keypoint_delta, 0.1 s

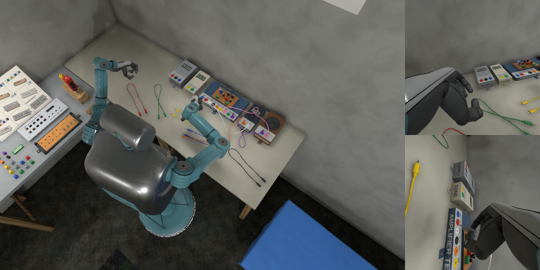R -49 1411 910, 53 81 25, -19 -17 97, 0, tips 19 36 106, 19 56 108, 6 45 63. L -459 1262 1033, 44 87 -23, -46 0 -89, 9, tips 17 -30 106, 18 -64 108, 6 -43 74. Base. Camera 1527, -3 90 44, 100 3 0

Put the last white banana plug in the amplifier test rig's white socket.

R508511532541464508537463516t501514492i503487492m500500500 L500500500498500496502500504t500500500i500500500m500500500 B500500500
